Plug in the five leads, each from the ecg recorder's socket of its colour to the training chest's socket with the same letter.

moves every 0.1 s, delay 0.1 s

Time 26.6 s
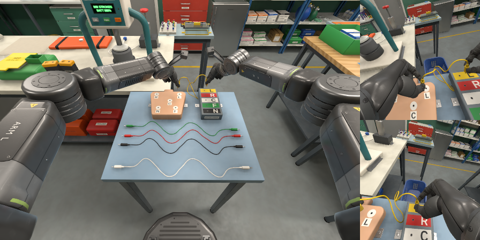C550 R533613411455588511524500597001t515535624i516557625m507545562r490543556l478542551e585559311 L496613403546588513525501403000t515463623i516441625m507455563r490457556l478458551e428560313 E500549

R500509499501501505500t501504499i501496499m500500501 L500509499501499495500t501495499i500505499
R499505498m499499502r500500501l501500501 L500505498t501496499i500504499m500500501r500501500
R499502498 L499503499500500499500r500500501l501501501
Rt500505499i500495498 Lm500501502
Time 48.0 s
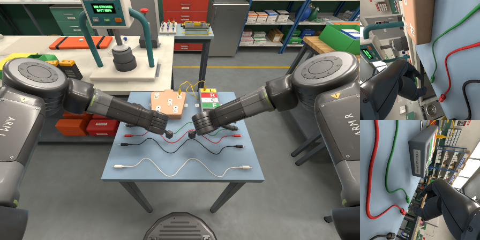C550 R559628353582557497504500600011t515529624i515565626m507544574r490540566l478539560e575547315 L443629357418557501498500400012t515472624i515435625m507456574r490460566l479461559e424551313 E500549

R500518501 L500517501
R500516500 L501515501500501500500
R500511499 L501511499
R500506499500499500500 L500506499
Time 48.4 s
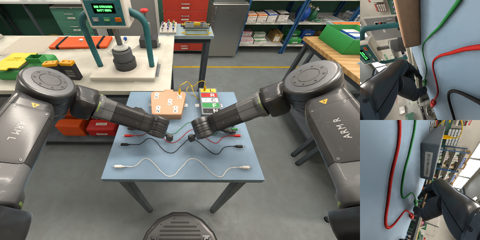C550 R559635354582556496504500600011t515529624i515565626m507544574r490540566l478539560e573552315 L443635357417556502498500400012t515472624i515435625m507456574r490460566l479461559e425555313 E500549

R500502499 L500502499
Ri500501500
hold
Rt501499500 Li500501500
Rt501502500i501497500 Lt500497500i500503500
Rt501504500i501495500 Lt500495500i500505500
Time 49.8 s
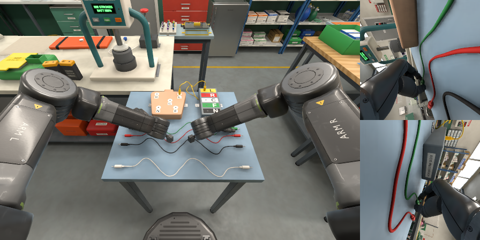C550 R558636355583556497504499600001t515535625i515559627m507544574r490540566l478539560e572553316 L443636358418557502497500400001t515465624i516442626m506456574r490460566l479461559e425556313 E500549

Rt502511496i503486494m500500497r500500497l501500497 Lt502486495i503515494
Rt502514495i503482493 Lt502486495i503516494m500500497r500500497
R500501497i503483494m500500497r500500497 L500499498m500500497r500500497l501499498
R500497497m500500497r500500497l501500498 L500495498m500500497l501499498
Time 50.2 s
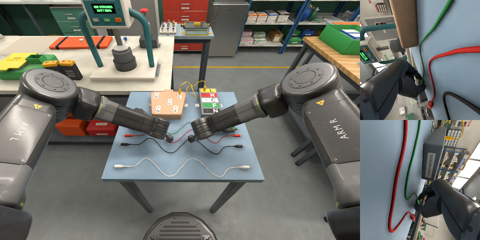C550 R559636355583556497504500600000t515537624i516558626m507544571r490540563l479539557e572553316 L443636357417556502497500400000t515464624i516443626m507456571r490460563l479461556e425556313 E500549

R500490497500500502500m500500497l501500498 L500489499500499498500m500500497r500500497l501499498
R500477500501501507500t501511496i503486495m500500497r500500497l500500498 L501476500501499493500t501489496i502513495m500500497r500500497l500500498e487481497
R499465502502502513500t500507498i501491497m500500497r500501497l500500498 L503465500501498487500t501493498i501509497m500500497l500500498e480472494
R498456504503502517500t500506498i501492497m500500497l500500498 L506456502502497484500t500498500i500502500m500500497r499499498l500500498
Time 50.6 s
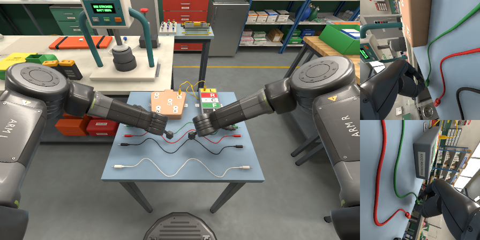C550 R558630354579561497504499600000t515536624i517558626m507544568r490540560l479539555e575549315 L443630357422562502498501400000t516459622i517449624m507456567r490460559l479460554e423552312 E500549

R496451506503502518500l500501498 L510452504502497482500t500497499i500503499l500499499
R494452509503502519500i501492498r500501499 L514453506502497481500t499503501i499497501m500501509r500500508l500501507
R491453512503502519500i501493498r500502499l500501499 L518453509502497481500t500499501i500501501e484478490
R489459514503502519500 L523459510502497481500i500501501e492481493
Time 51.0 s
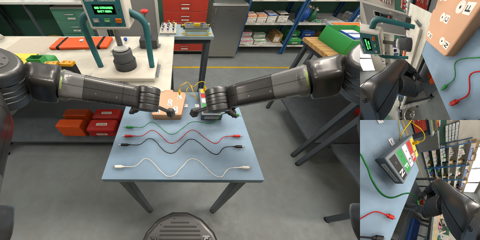C550 R555609359556583498508497600000t515535624i516558626m507544565r490542558l478540552e591533307 L450609361444583501504504400000t515461624i516447625m507457572r490460564l479461558e411539307 E500549

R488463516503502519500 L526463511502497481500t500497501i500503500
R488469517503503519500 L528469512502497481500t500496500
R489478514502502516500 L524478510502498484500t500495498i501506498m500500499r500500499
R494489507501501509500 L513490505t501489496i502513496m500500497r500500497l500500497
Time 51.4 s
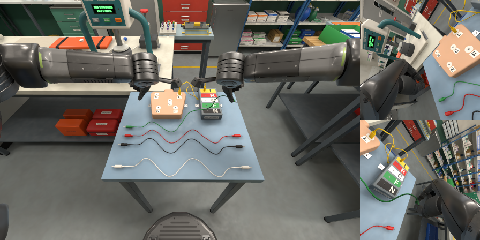C550 R548597365533594499512496599000t515535624i516558626m507544565r490543557l478541552e597530303 L462597366467595502509505401000t515459625i516448626m507457574r490459566l479461560e410535306 E500549

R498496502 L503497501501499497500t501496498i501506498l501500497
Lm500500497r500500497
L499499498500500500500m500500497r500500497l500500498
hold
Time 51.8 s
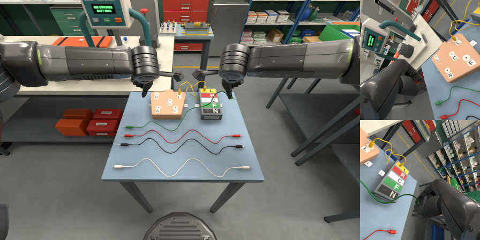C550 R548596366530595500513496599000t515535624i516558626m507544565r490543557l478541552e597530303 L463596366470595502510506401000t515460624i517449625m507457570r490459562l479461556e410535306 E500549

Lt500496499m500499498r500499498l500499498
R500499499 L499500499500500501500i501504499l500499499
L496503497500501505500t500501499i500499500m500500501r500500501l500500501
L491508494499501510500t500508500i499490501m500501504l501501503
L483516489498501514500t500512500i498485500m500500505r499500502l500501504
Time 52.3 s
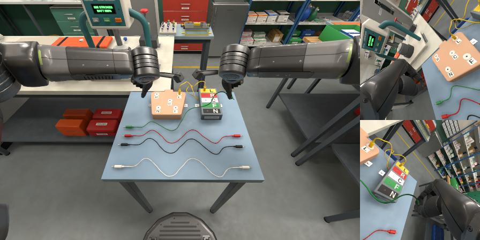C550 R548596366530595500513496599000t515535624i516558626m507544565r490543557l478541552e597530303 L462597365465594502509506401000t515462624i517449625m507456569r491459561l478460555e411535307 E500549

L476524485498502516500i498482501m500500504r499500502l500501503
Rt502507498 L471532484498502517500i499491498r500500502l500500502
L469539483498502518500r500500502e501513503
L475542485498502517500r500500502e508515506
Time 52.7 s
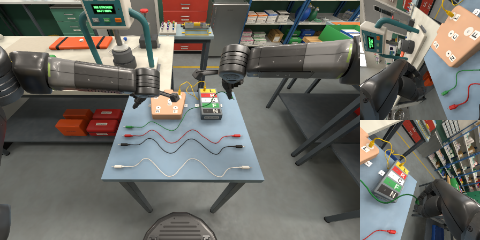C550 R548596366530595500513496599000t515535624i516558626m507544565r490543557l478541552e597530303 L452606360447585500506504400012t515472624i515434626m507456574r490459563l478461559e411538307 E500549

L481540488498502517500
L488535492498502517500
L494528495498502517500t500499500
L498519497498501514500
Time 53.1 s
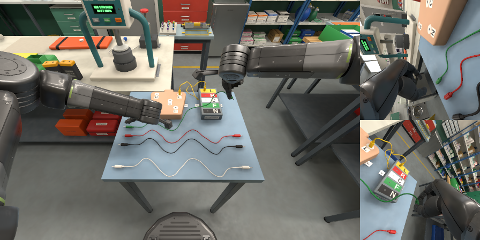C550 R548596366530595500513496599000t516535624i516558626m507544565r490543557l478541552e597530303 L443623356427569500502502400012t515473624i515434625m507456574r490459565l479461559e416546310 E500549

L500511499499501510500
hold
hold
L500498499500500500500
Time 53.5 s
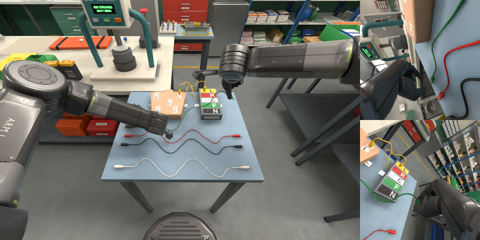C550 R548596366530595500513496599000t516535624i516558626m507544565r490543557l478541552e597530303 L442629355418557500500500400012t515472624i515434625m507456574r490459565l479461559e422551313 E500549

L500499499
L500501499
Rt500508498 L500507499
L500513500
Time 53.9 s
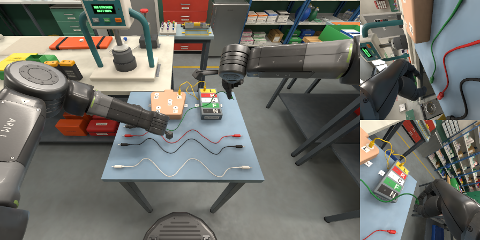C550 R548596366530595500513496599000t516535624i516558626m507544565r490543557l478541552e597530303 L442629355418557500500500400012t515472624i515434625m507456574r490459565l479461559e423551313 E500549

L500516500e508510502
L499515500
L500510500
L500505499
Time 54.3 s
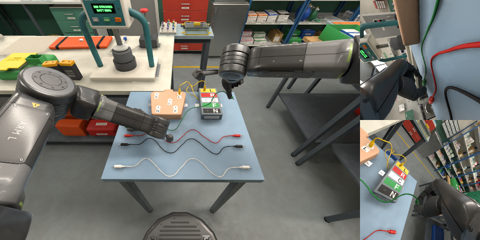C550 R548596366530595500513496599000t516536624i516558626m507544565r490543557l478541552e597530303 L442635356417556499501500400012t515472624i515434625m507456574r490459565l479461559e425555313 E500549

L500502499
L499500499
Lt501496500i500502500
Lt501492498i501507498m500500497r500500498l500500498
Lt502487497i502512497r500500497l501500497
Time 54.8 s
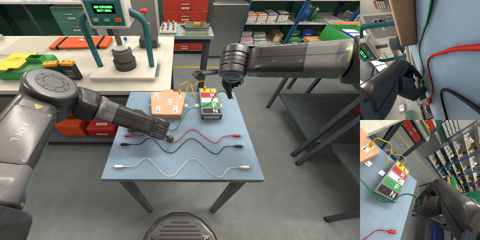C550 R548596366530595500513496599000t516536624i516558626m507544565r490543557l478541552e597530303 L442636356418557500500500400010t514470624i515435625m507457574r490459565l479461559e425556313 E500549

Lt502488496i502513496m500500497
Lm500500497r500500497l501499497
Lt501493498i501508498m500500497r500500497
Lm500500497l500500498
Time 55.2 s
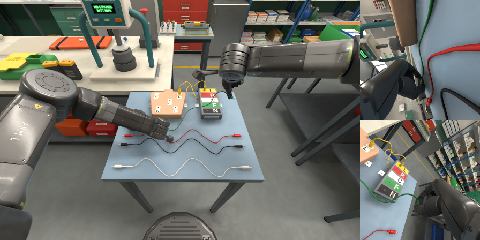C550 R548596366530595500513496599000t516536624i516558626m507544565r490543557l478541552e597530303 L442636356418557500500500400000t515463622i516441623m507456569r490459561l479460556e425556313 E500549

Lt501493498i501508498m500500497r500499497l500500498
Lt501491497i501509497m500500497l500500498
L499499499m500500497r500499497l500499498
R499498499 L499495499t501491498m500500497l500499498
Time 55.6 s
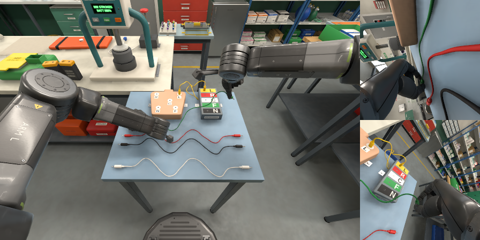C550 R548596366530595500513496599000t516536624i516558626m507544565r490543557l478541552e597530303 L442636356418557500500500400000t515463622i516441624m507456566r490459558l479460553e425556313 E500549

R499497499500500501500 L499487499500500499500m500499498r500499498
R500496499501501505500 L501475500501499493500t501496499i501505499l500499499
R500496500502501508500 L503465501502498487500t500499500i500502500
R499496501502501510500e506504497 L507455503503498483500r500499501e473469490
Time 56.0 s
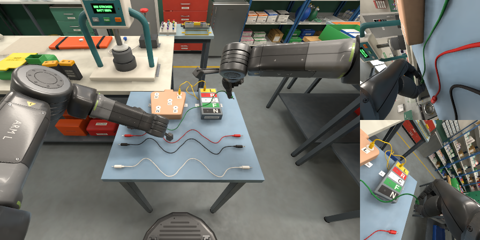C550 R548595366528596500513496599000t516536624i516558626m507544565r490543557l478541552e598530302 L443632356420560500501500400000t515463623i516441624m507456563r490458556l478459551e422552312 E500549

R497496503501501511500e505502497 L510451505503498481500t500497499i500504499m499500501r500500501l501500501e475468489
R496495505502501512500e509506495 L515450507502497481500e480472490
R496495507502502512500 L519453509502497481500m500500502e484479490
R495497508502502511500 L524459511502497481500e490485493
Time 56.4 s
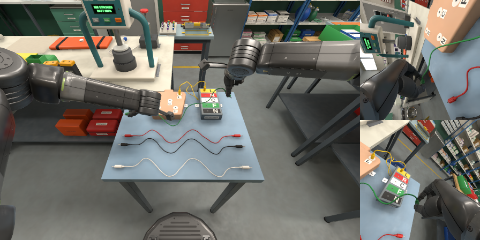C550 R546594368510599502516497599000t516536624i516558626m507544565r490543557l478541552e604533300 L449611359441581500506504400001t515464623i516441625m506456564r490458557l479458552e411538307 E500549

R494497509502501511500 L526464512502497481500r499500501e496489496
R492497509502501512500 L528470513503497481500e501493499
R492497509502502512500 L528476513503498481500
R492498509502502511500 L528483512502498481500
